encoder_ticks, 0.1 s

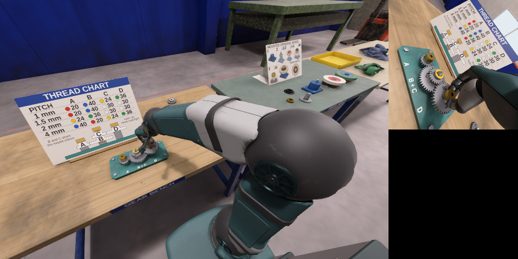R joints -22 -5 126 21 -13, 471 170 958, 8 -12 -99, 85 53 0, 16, tips 8 32 123, 21 65 125, 3 62 125. Torso joints 491. Base. Camera 16 141 1446, 66 -27 -70, -38 -93 0
1802,1988,3484,2287,1896,16,8,32,123,21,65,125,3,62,125,491,0,0,2048

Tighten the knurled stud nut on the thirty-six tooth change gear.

1813,1989,3480,2300,1999,1,21,64,109,20,46,118,4,51,120,491,0,0,2048
